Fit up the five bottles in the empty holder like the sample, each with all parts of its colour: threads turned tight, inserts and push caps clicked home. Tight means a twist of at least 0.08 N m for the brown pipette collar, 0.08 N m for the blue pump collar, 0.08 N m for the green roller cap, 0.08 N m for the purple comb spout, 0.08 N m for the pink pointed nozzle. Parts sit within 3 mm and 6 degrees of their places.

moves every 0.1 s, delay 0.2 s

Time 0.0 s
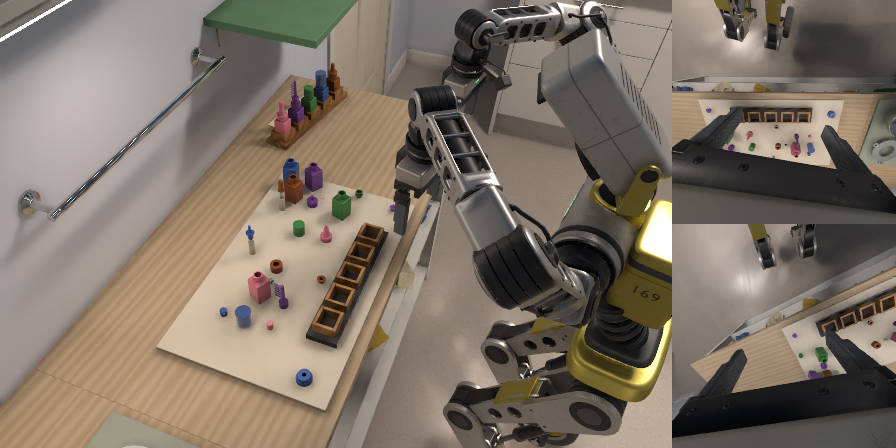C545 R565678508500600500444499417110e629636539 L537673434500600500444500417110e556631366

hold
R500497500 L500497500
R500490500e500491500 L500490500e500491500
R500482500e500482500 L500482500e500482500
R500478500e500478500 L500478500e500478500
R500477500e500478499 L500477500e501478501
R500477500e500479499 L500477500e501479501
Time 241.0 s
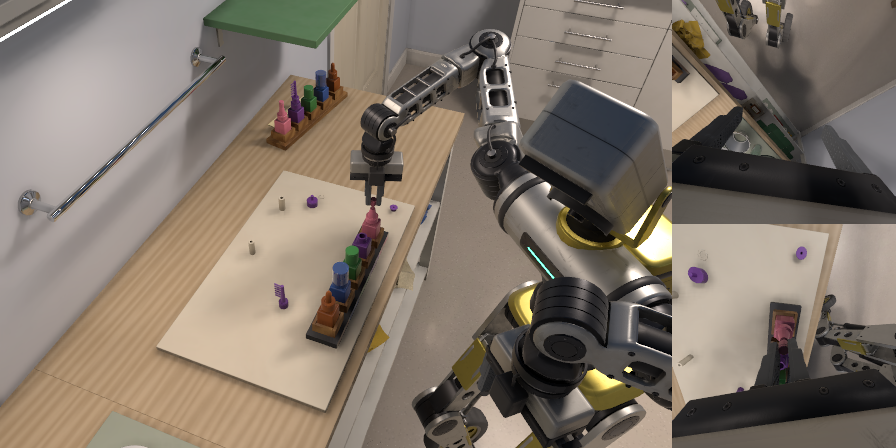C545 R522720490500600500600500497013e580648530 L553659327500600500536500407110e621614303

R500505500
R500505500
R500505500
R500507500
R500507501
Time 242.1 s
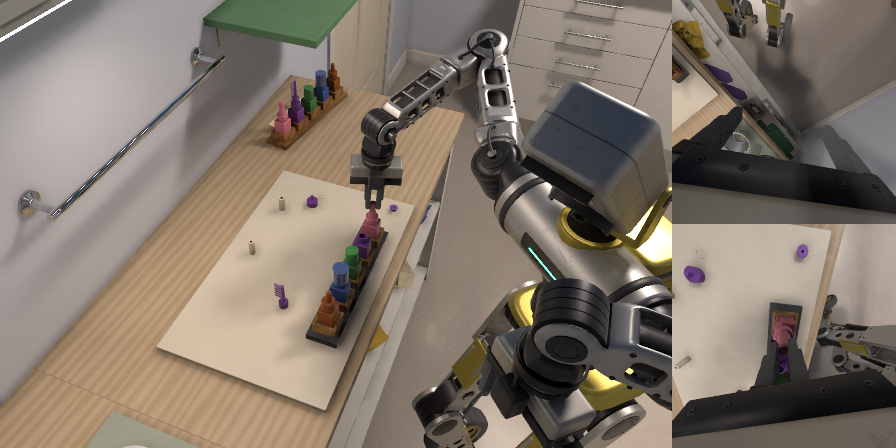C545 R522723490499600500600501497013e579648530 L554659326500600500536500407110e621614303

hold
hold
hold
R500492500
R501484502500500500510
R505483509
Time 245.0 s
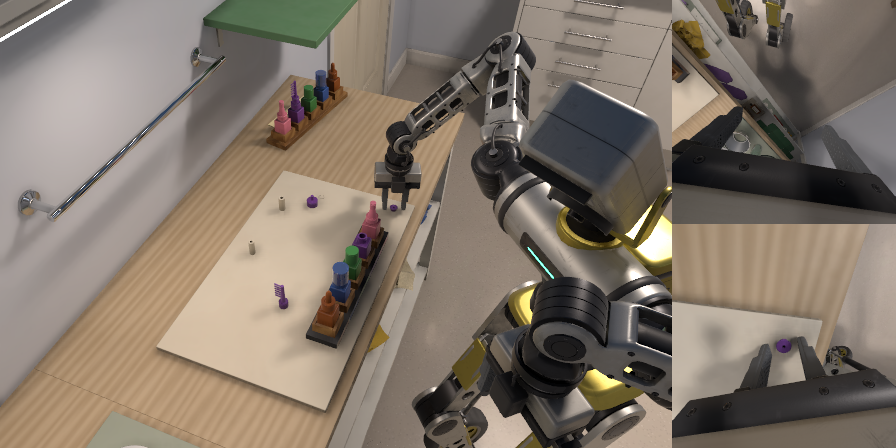C545 R538752520500600500600500499037e592649528 L553659327500600500536500407110e621614303

R500500500500500500473
hold
hold
hold
hold
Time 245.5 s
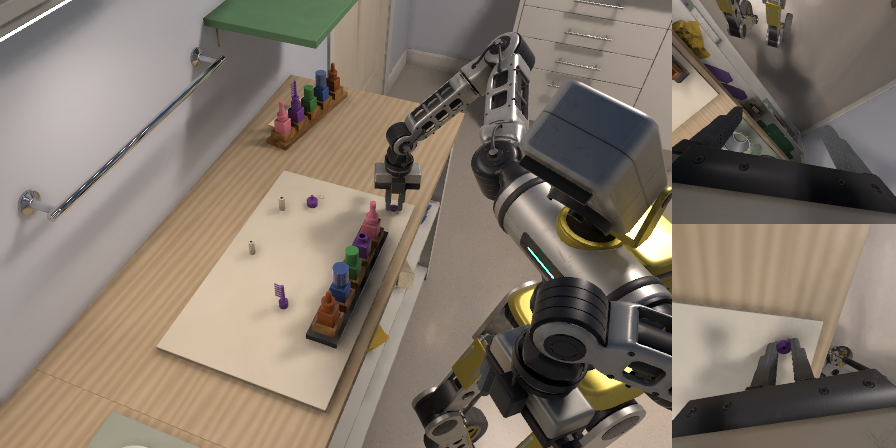C545 R538752520500600500600500499019e592649528 L553659327500600500536500407110e621614303

hold
R500490500
R499479499500499500500
R498466496e517491493
R496456492
R493451486500499500500
R490452479
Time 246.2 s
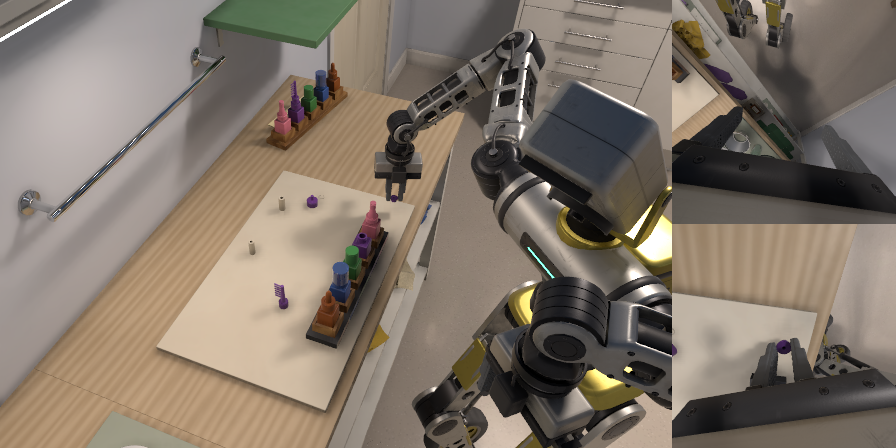C545 R537740519500600500600500499019e596646527 L553659327500600500536500407110e621614303

R485459470
R481467462e484501505
R478478455499499500500
R476487452
R475494450500499500500
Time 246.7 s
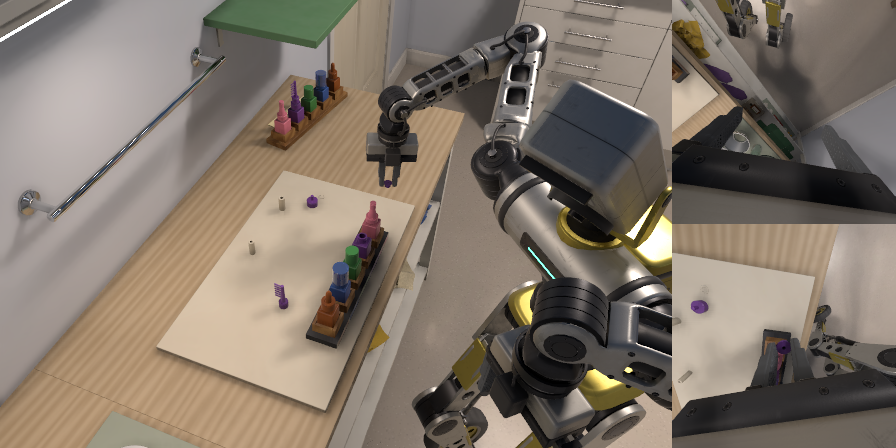C545 R530718503499600501600501501019e597641525 L553659326500600500536500407110e621614303

R475501451500499500500
R479514458499499500500
R483525467499499500500
R490527481
R496523492
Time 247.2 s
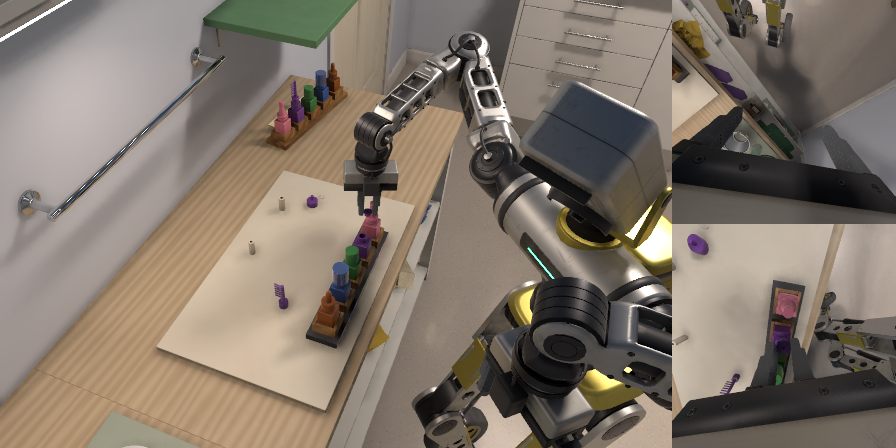C545 R518719478500600500600500503019e569649530 L553659326500600500536500407110e621614303

R500513498
hold
hold
hold
hold
hold
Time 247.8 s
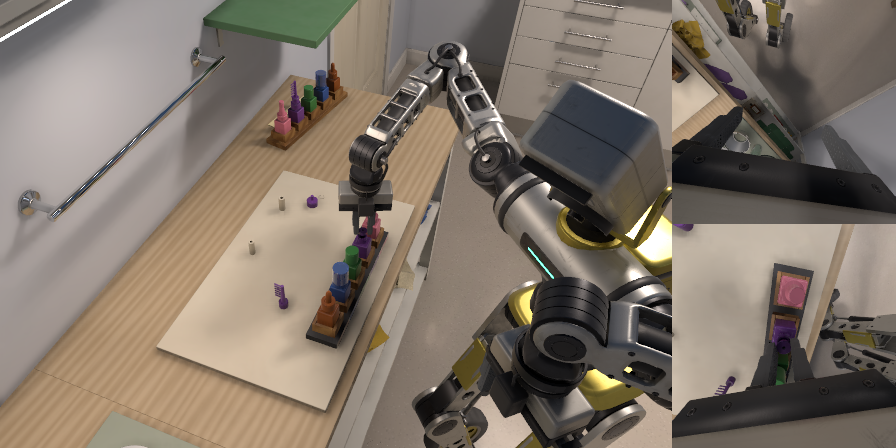C545 R516727474500600500600500503019e560655529 L553659327500600500536500407110e621614303

hold
R500501500
R500503500
R500505500
R499505500
R500505500
R500505500
R500504500
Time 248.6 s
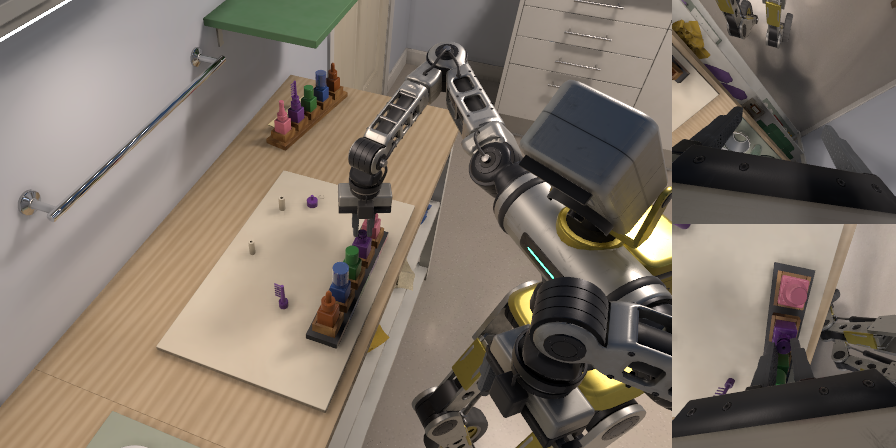C545 R516729474500600500600500503019e559655529 L553659327500600500536500407110e621614303

hold
hold
R500500500500500500510
hold
hold
hold
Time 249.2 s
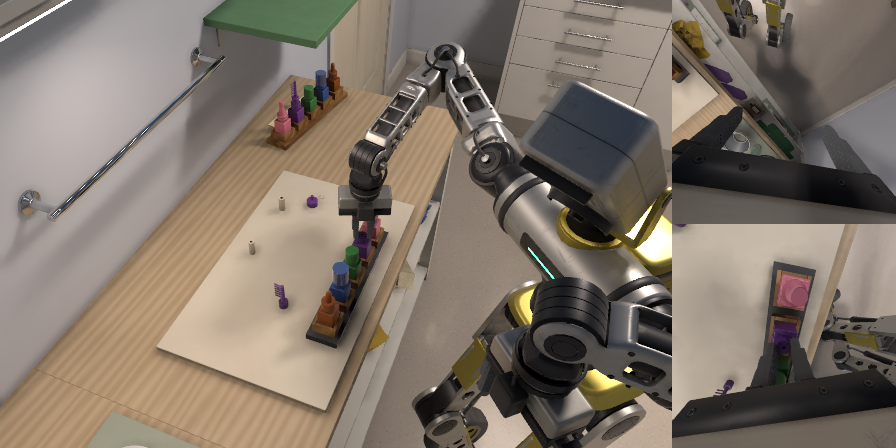C545 R516730474500600500600500503024e559655529 L553659327500600500536500407110e621614303

hold
hold
R500496500
R500493500500500500484
R500494500
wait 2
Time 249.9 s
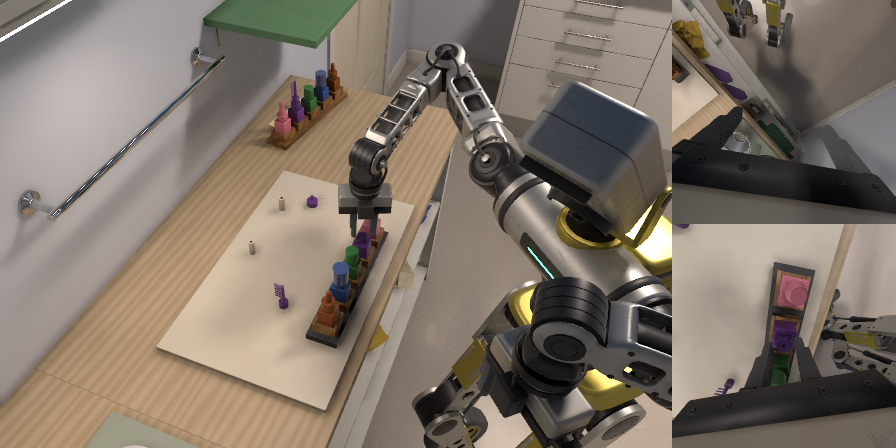C545 R516729474500600500600500503029e559655529 L553659327500600500536500407110e621614303

hold
hold
R500501500
R500504500
R500506500
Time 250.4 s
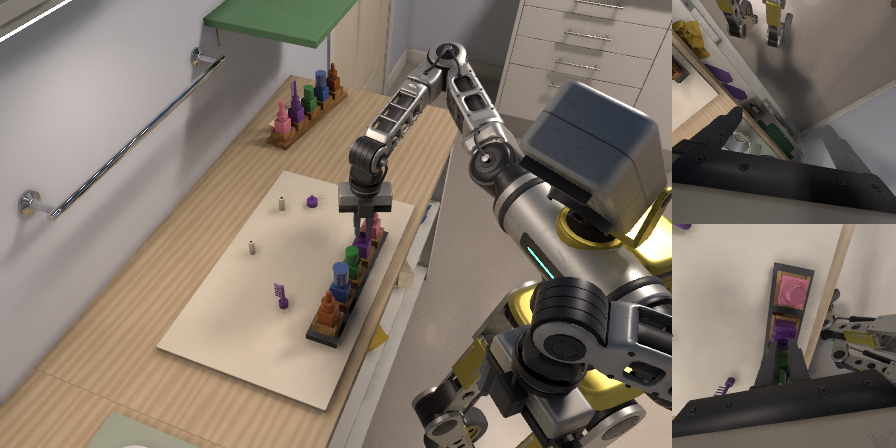C545 R516728474500600500600500503013e560655529 L553659327500600500536500407110e621614303

R500507500
R500507500
R500510501
R500512501
hold
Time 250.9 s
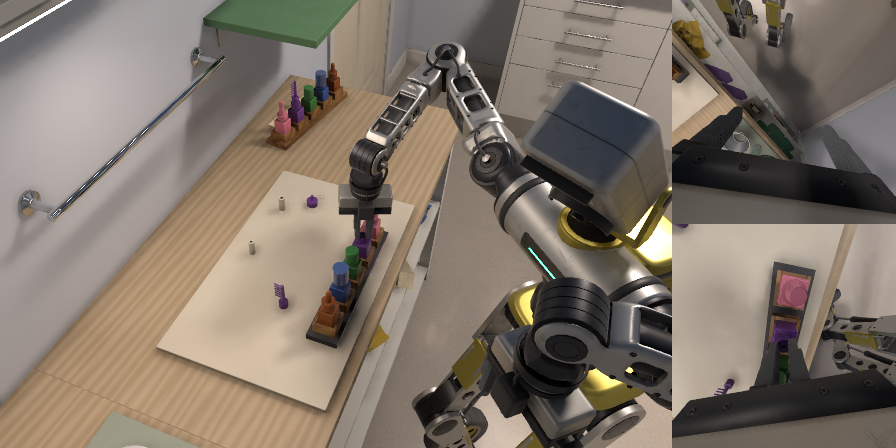C545 R516730474499600500600501503013e559655529 L554659326500600500536500407110e621614303

hold
hold
R500503501
R500494501500499499532
R499485502500492500500
R497478504500485500500e508498502
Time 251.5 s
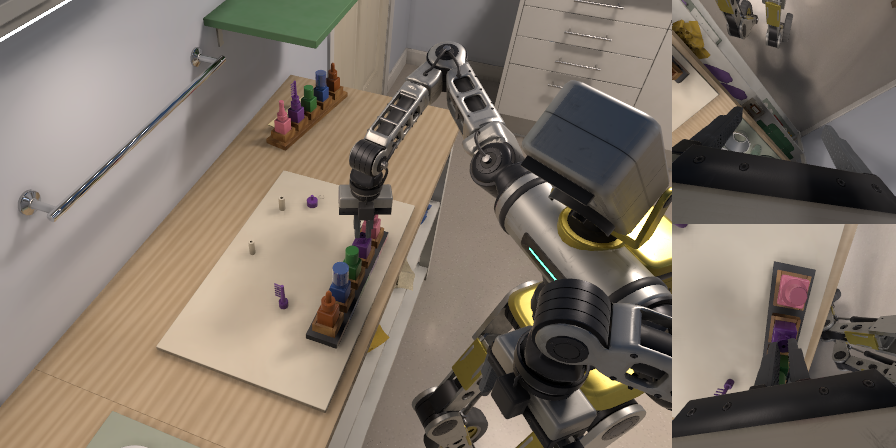C545 R516730474500600500600500503013e559655529 L554659326500600500536500407110e621615303

R491480514500476500500e510497502
R485486525500469500500
R482498531500467500500
R481508532500466500500
R480513533500466500500
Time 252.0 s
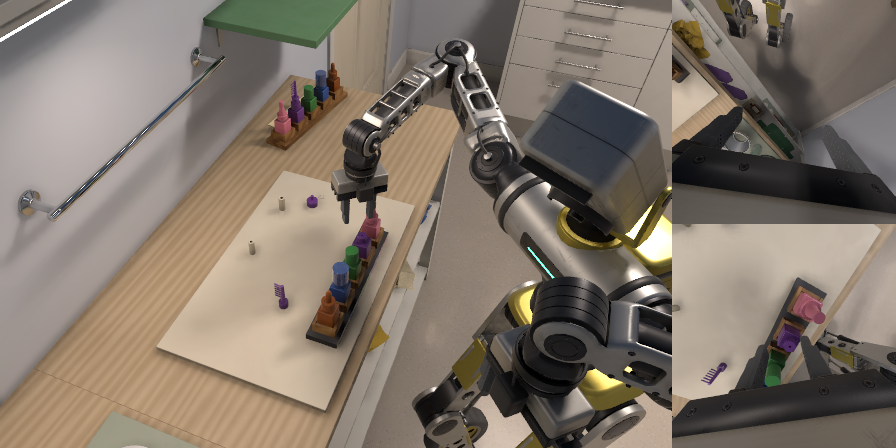C545 R512721481500600500593500537045e564653530 L553658327500600500536500407110e621614303

R480515533500466500500
R480515532500466501500
R480515532501466501500
R480515533501465501500
R481515533500465500500
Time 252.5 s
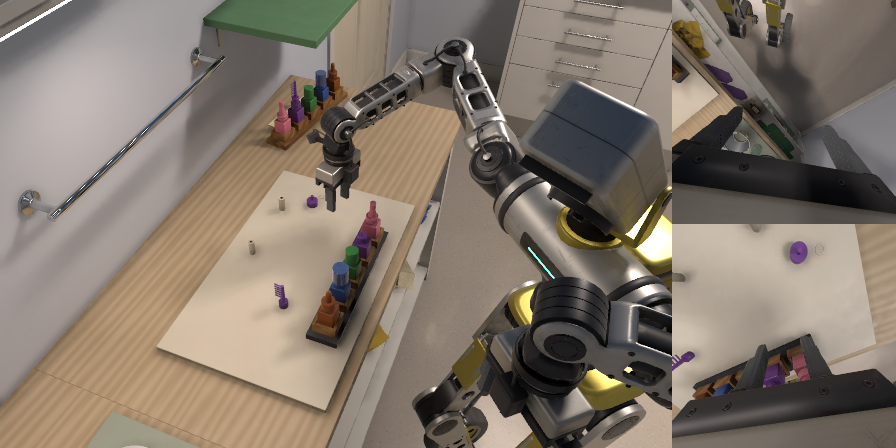C545 R501728499500600499552500586045e563653530 L553659327500600500536500407110e621614303

R481516532500466500500
R481516531500466501500
R483515527500466501500
R486514522501468500500
R491513515501477500500
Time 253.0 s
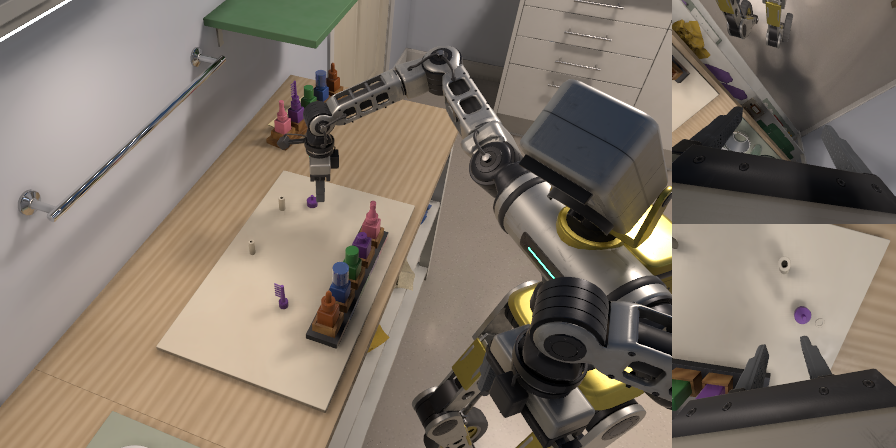C545 R490736517500600499489501599045e557658529 L553659327500600500536500407110e621614303

R495511509500488501500
R498506504500495501500
hold
hold
hold
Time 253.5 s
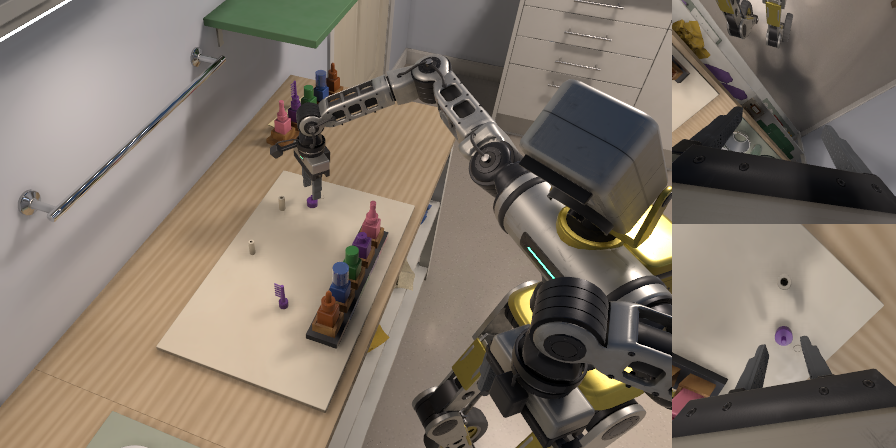C545 R485742524500600500454500589045e553662528 L553659327500600500536500407110e621614303

hold
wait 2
R500506500
R500513500
R500517499
R499518500
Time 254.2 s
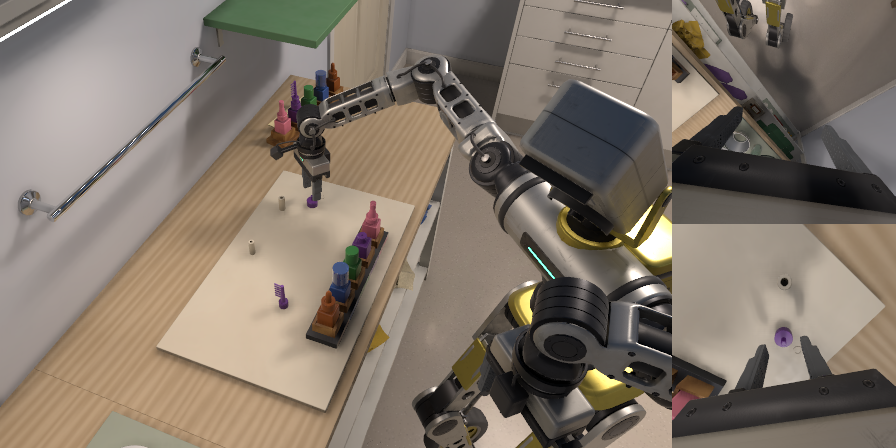C545 R485744524500600500454500589045e553662528 L553659326500600500536500407110e621614303

R500516500
R500512500
R500506500
hold
hold
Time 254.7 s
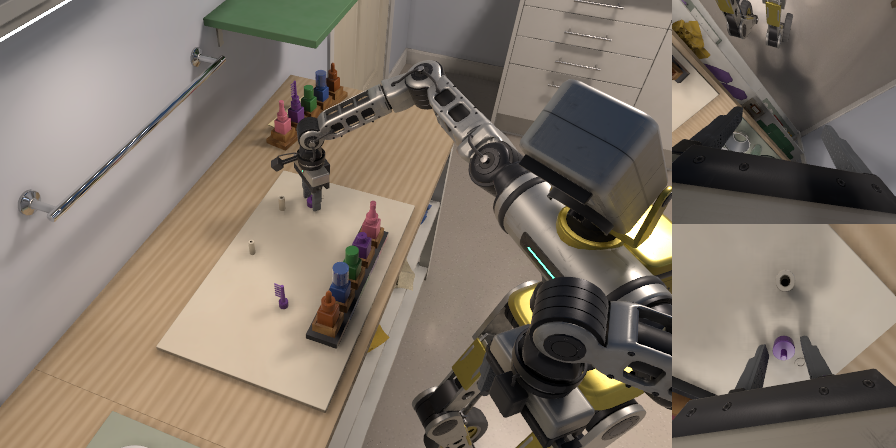C545 R485752524500600500454500589045e550665527 L553659327500600500536500407110e621614303

R500500500500500500472
hold
hold
hold
hold
hold
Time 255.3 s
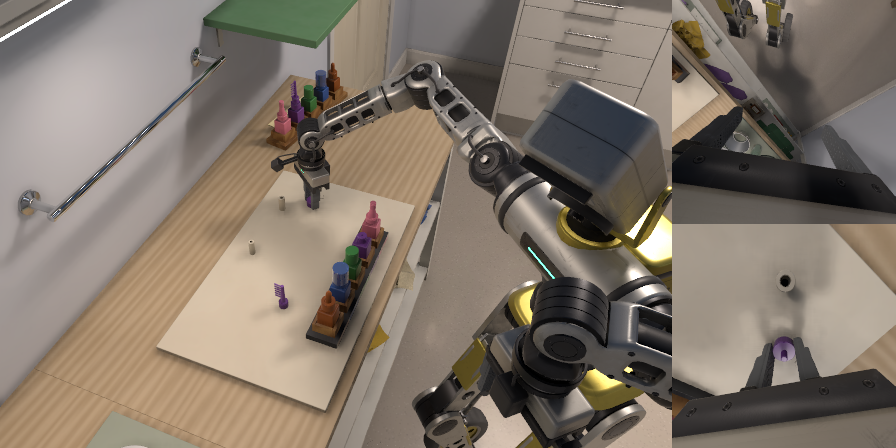C545 R485752524500600500454500589027e550666527 L553659327500600500536500407110e621614303

R501492499500492500500
R503484496500483500500
R507476487500474500500
R513473479500467499500e515489504
R518475471500463499500
R521479464499463500500
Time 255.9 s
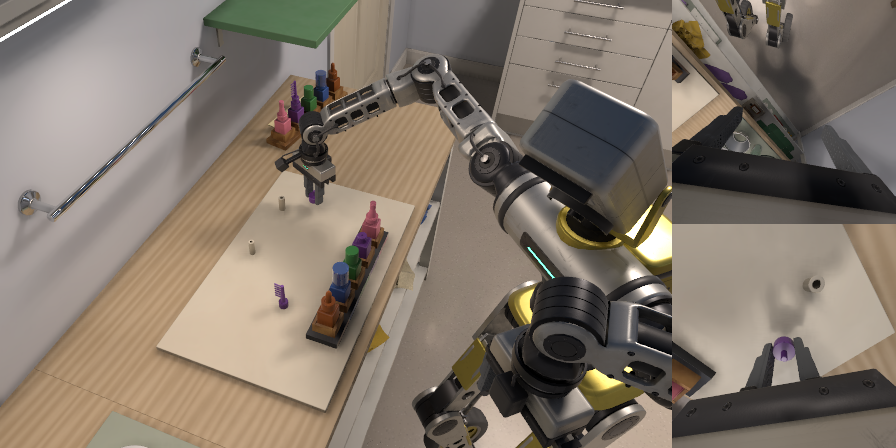C545 R488744520499600500429499571027e553662528 L553659327500600500536500407110e621614303

R523481462499463500500
R524482461500463499500
R524483461500463499500
R523483460499463499500
R523483460499463499500
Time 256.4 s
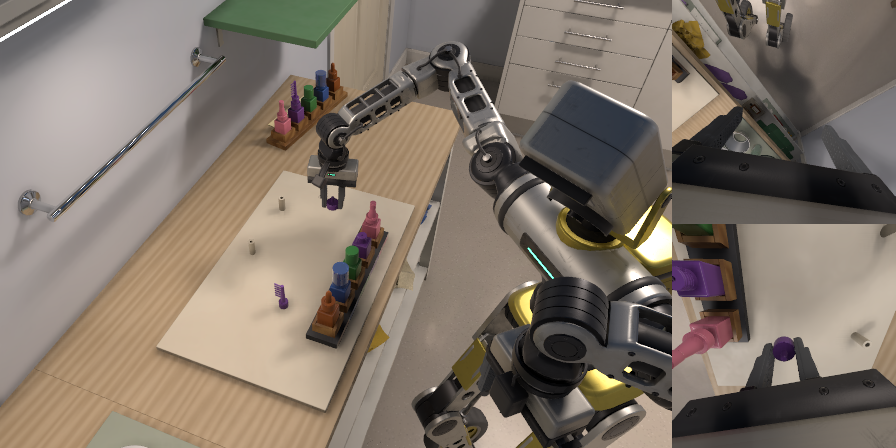C545 R500733500500600501400500506027e561655530 L553659327500600500536500407110e621615303

R523484461499463500500e502503501
R522488463499464500500
R520494467500466499500
R514503477500476499500
R507509488500487499500
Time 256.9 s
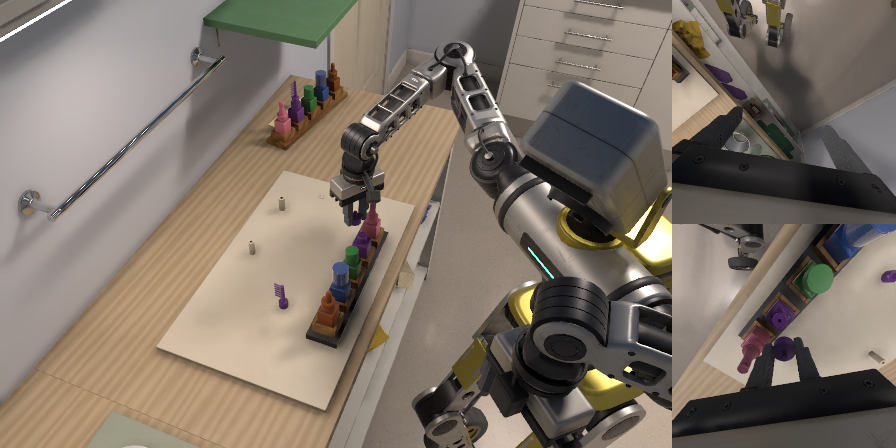C545 R513725479499600500420500439027e563655530 L553659327500600500536500407110e621614303

R503507495
R501503498
hold
hold
hold
